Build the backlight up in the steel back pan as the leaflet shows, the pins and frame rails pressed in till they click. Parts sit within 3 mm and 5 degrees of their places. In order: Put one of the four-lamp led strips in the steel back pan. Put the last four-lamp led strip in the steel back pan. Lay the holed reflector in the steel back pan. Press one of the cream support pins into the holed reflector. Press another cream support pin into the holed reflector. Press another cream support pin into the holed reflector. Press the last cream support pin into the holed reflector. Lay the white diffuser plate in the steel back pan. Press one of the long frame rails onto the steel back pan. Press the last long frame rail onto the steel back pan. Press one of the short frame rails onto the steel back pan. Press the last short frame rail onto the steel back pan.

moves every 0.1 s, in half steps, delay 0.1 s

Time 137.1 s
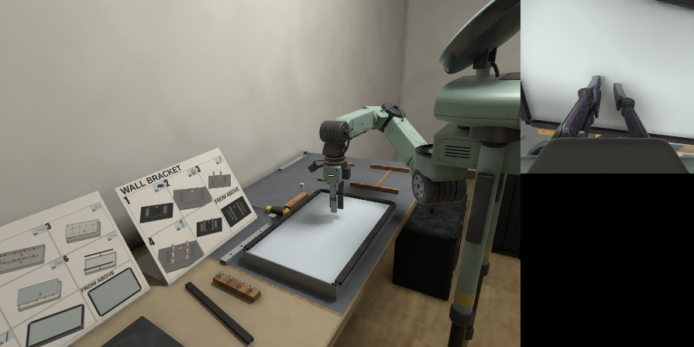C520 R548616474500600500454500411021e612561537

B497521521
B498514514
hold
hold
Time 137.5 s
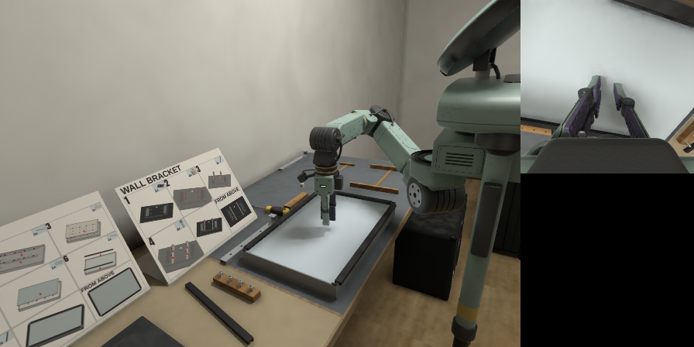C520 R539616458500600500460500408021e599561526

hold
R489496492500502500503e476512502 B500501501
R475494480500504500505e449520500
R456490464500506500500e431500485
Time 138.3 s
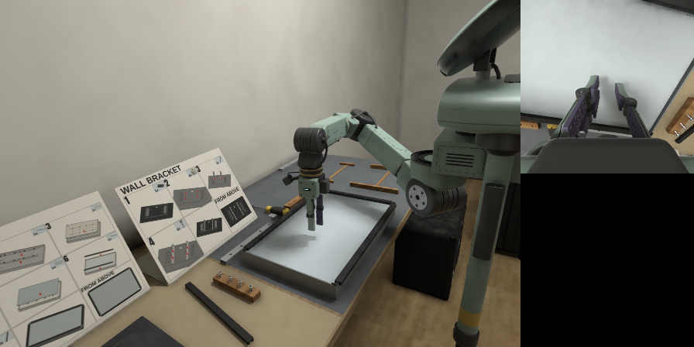C520 R525613447501600500454500411026e577562520

R403488422500516502500e390510432
R403494422500514502500e399510425
R401498423500514502500
R401500423500516502500
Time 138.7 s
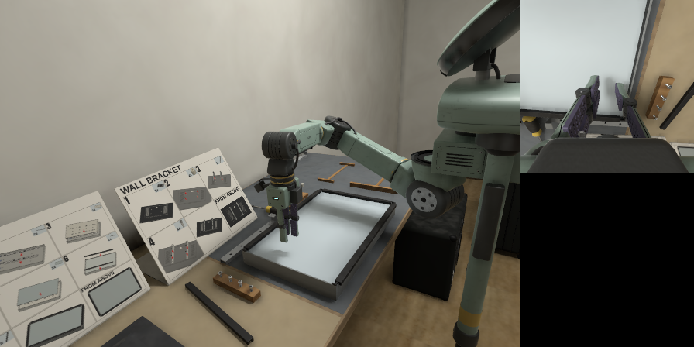C520 R504611431501600500444501417026e553563504

R403504424499516504500
R401510424499516504500
R401512424498514502500
R403518424498514502500
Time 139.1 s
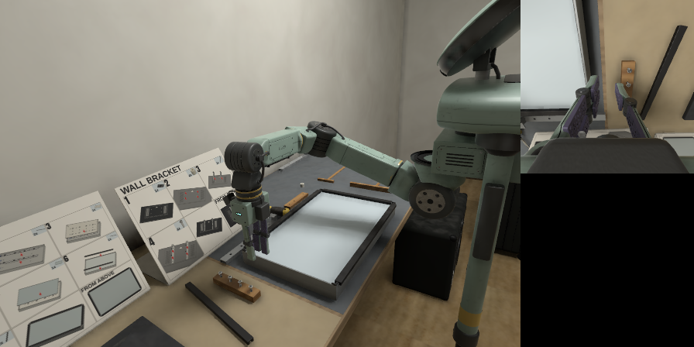C520 R483611414501600500435501424026e537562484

R408522428501514504500
R424524443501512504500
R440522455499510504500
R464520475
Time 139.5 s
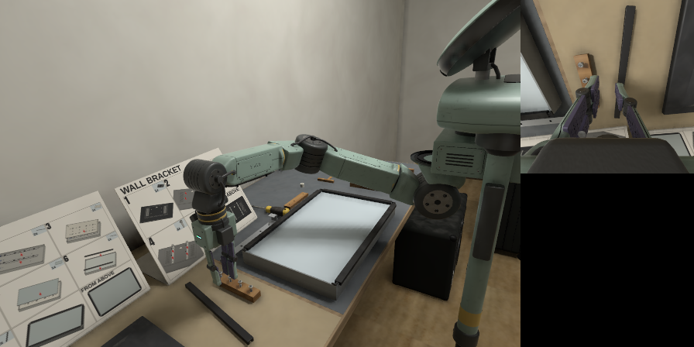C520 R464616399501600500427501431026e527567461

R480514487
R491506497500500502500
R498502498
hold
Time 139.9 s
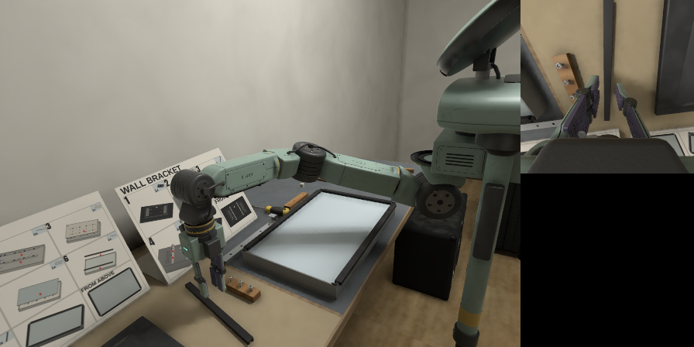C520 R458619395500600500426500433026e525569455

hold
hold
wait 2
R500500502
hold
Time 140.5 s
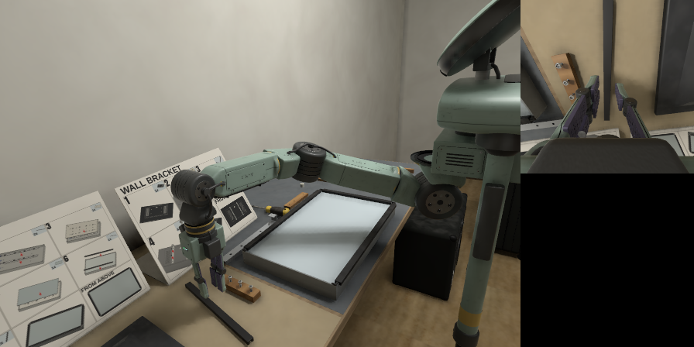C520 R458619395500600500426500433026e525569455

hold
hold
R500510500
R500524500
R500540500500502500500
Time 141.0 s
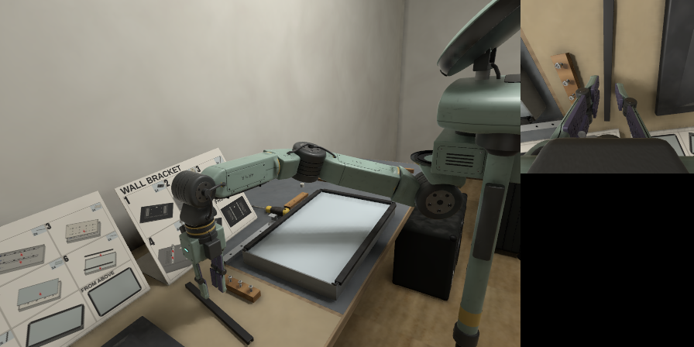C520 R458620395500600500426500433026e525569456

R500548500
R500546500
R500540502
R498524500
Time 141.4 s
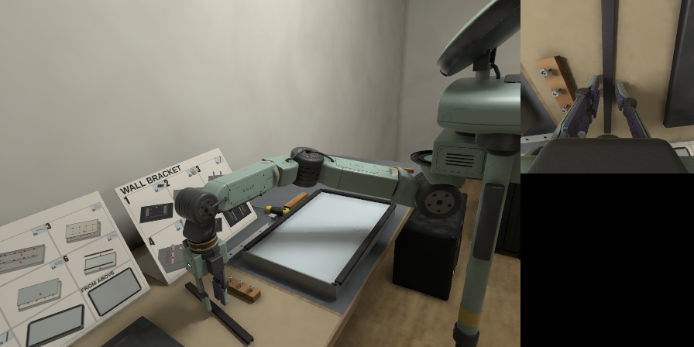C520 R458630395500600500425500434026e524574457

R500512500
R500506500
hold
hold
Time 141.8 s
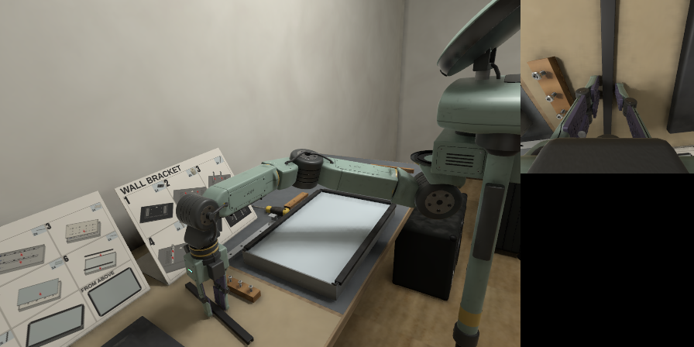C520 R458633395500600500425500434026e523575458

R500498500500500500474
hold
hold
hold
hold
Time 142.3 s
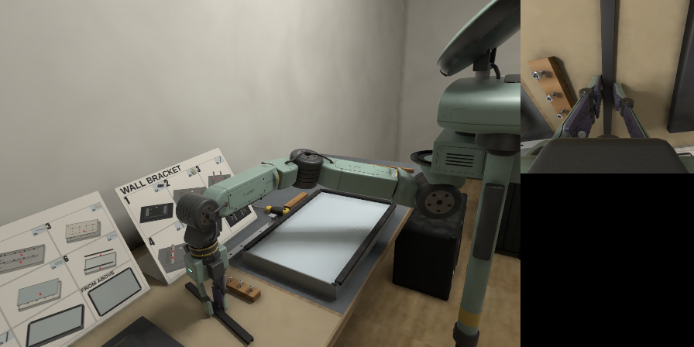C520 R458632395500600500425500434017e523575458

hold
hold
hold
R500492500
R500480500
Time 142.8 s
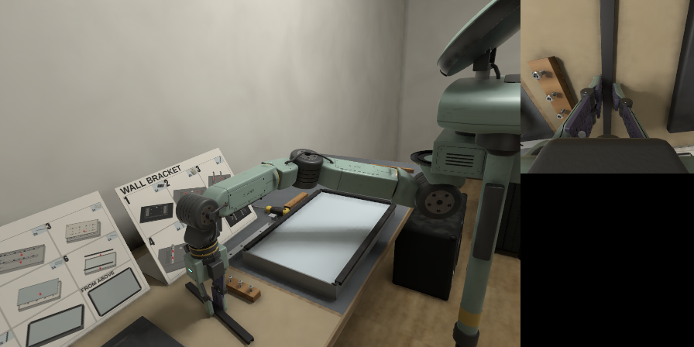C520 R458632395500600500425500434016e523575458

R500462500
R502446500
R507432503
R515430508500498500500
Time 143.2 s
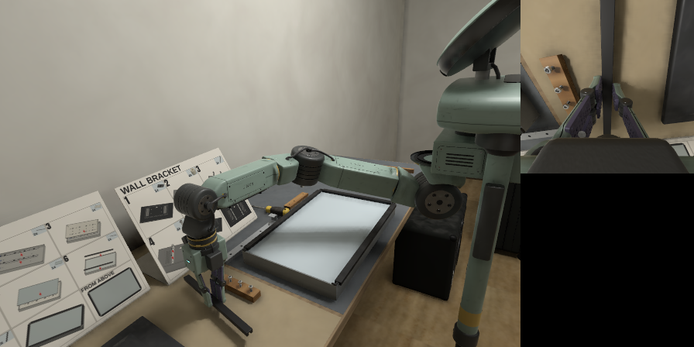C520 R458625395500600500425500433016e524572457

R536434521500496500500
R558450533500494500500
R584466547500490498500e534476590
R604480558500488498500e545482604
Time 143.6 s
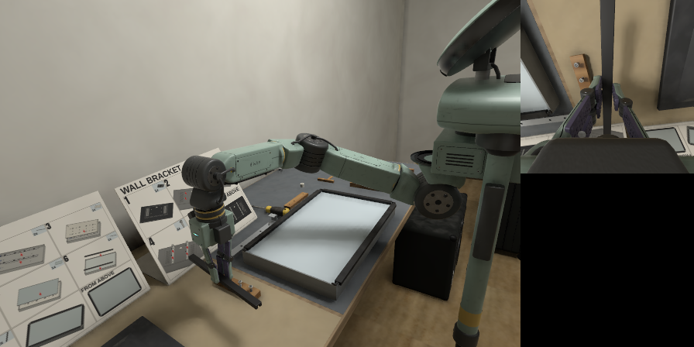C520 R466612399499600500427499432016e528564464

R615494565500486498500e554486609
R615504565501486496500
R604516558501488496500
R589528551501490496500
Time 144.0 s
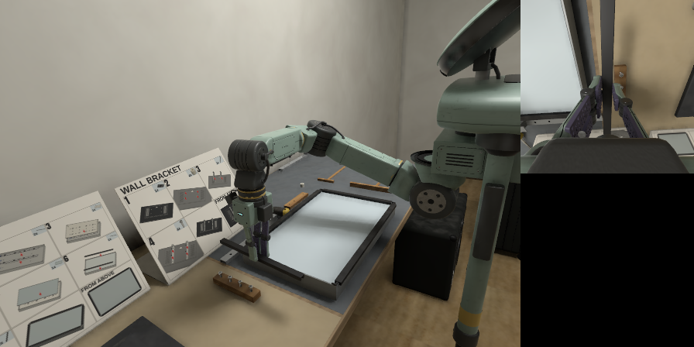C520 R489609412498600500434499425016e540560487

R566534536499494496500
R540534522500496498500
R520530511
R507520503
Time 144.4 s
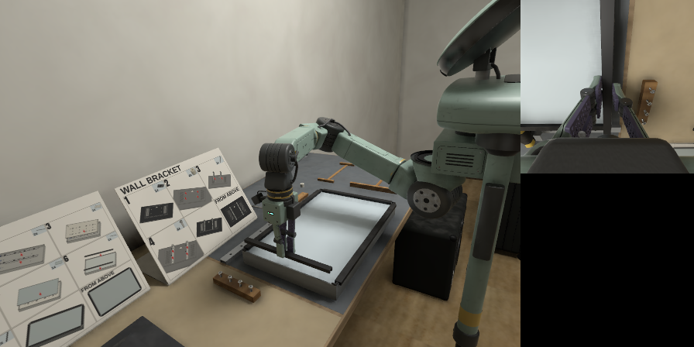C520 R504616421499600500438500421016e548562499

R502510500
hold
hold
hold
hold
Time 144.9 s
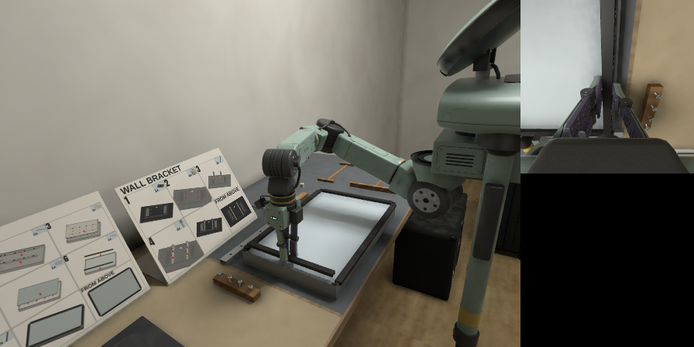C520 R505618421500600500438500421016e548563500

R495502493
R490506485
R489510483
R492510489
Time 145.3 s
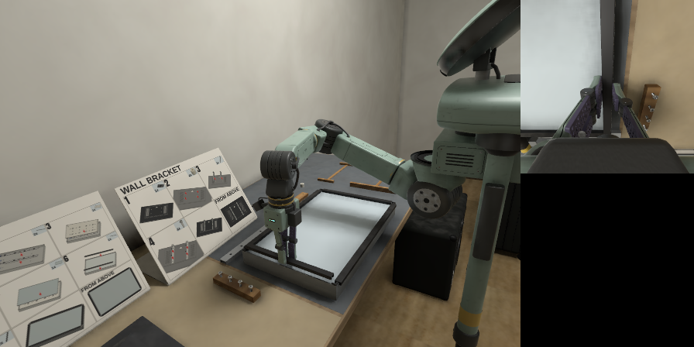C520 R503619419500600500438500421016e547563498

R495508495
R498510498
R500512500
R500514500
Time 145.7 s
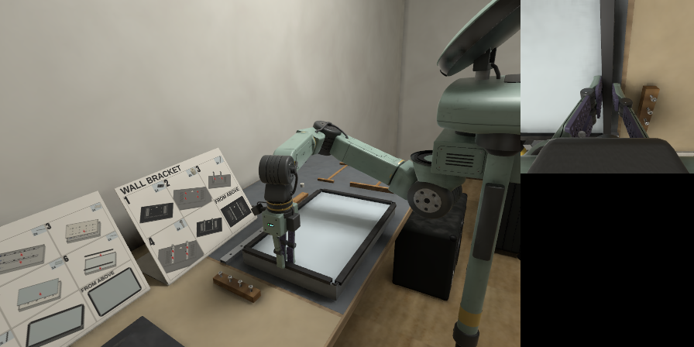C520 R502622418500600500438500421016e546564497

R500514500
R500514500
R500508500
R500506500
R500504500
R500502500
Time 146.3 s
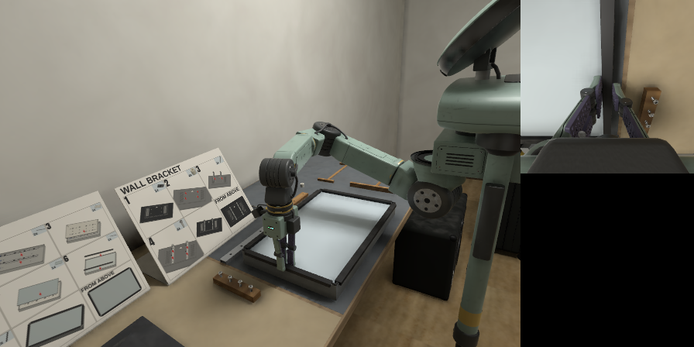C520 R502623418500600500438500421016e545565497

R500500500
hold
hold
R500500500500500500515
R500500500500500500505
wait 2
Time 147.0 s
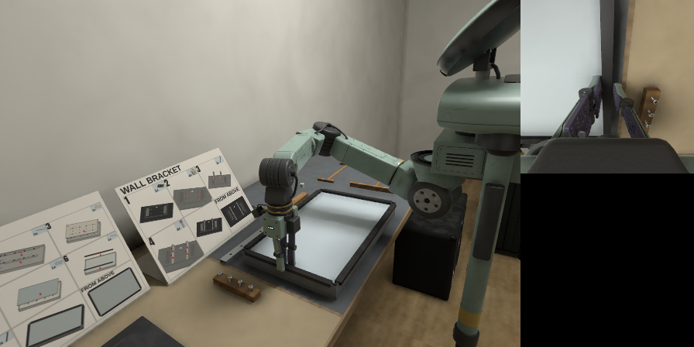C520 R502623418500600500438500421021e545565497

hold
hold
R500490500
R500478500500500500504
R504458501e506488499
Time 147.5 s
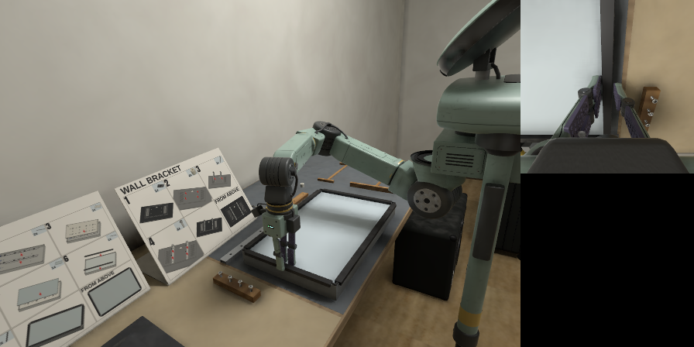C520 R502622418500600500438500421021e545564497

R509440503500500500516e510480498
R519420505e518468499
R529408506500500500526e524460500
R533408507e527460502
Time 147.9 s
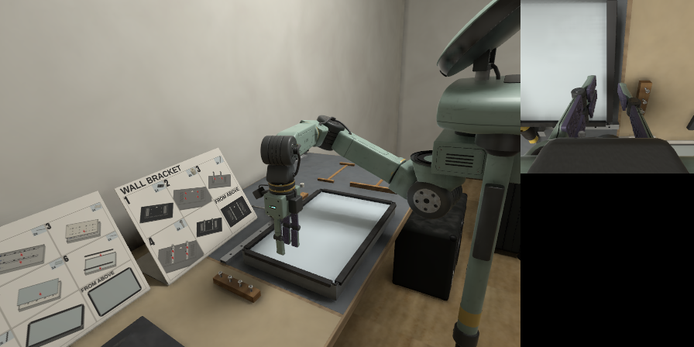C520 R505607419499600500438500421040e548560497

R534420509500500500516e525466502
R527444506e516478501
R517464505e502498500
R509482503e494508499
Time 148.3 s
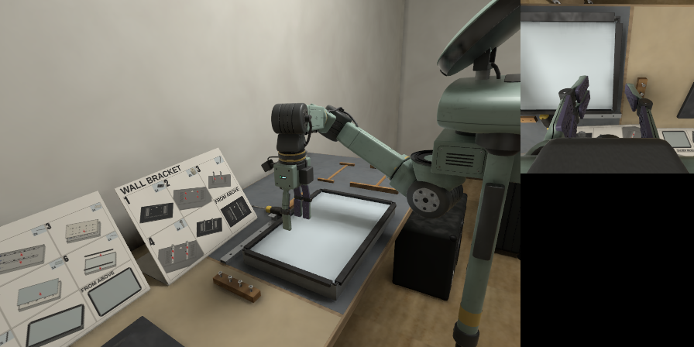C520 R512592420499600500438499421060e553553498

hold
hold
hold
hold
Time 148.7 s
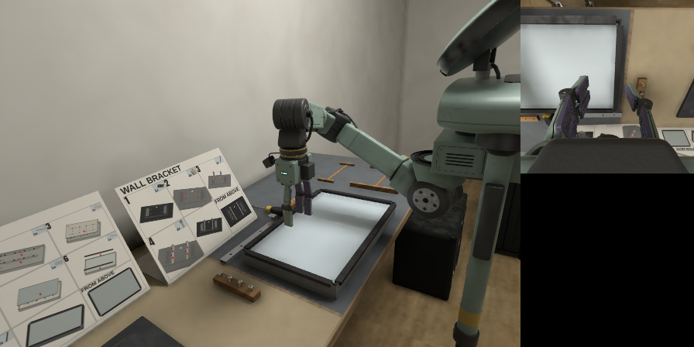C520 R513591420499600500439499421060e552554498

hold
hold
hold
hold
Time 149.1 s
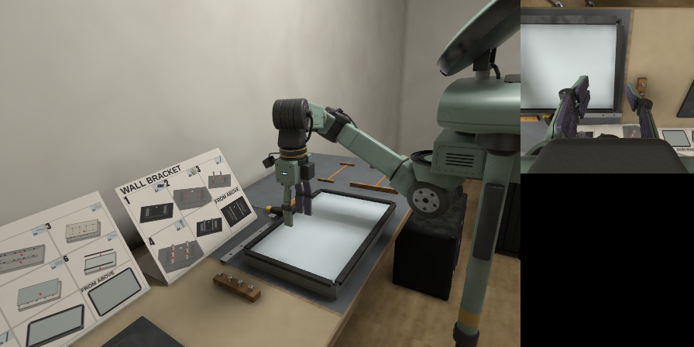C520 R512591420499600500438500421060e552554498

hold
hold
hold
hold
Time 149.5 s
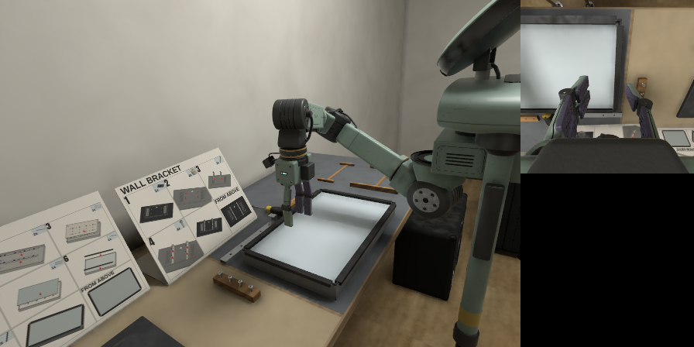C520 R512591420499600500438500421060e552554498

done
